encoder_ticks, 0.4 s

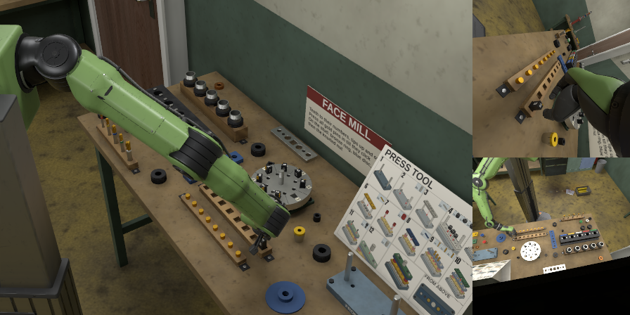R joints -51 57 52 50 8, 122 -600 880, 33 -31 -89, 73 68 3, 14, tips 15 26 124, 15 68 126, 6 43 74, -10 40 66. Torso joints 881. Base. Camera -1043 -579 2063, 78 3 -62, 4 -100 -1
1470,2696,2638,2611,2144,14,15,26,124,15,68,126,6,43,74,-10,40,66,881,0,0,2048

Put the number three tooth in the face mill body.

1484,2683,2638,2589,2145,14,15,26,124,15,68,126,6,43,74,-10,40,66,881,0,0,2048
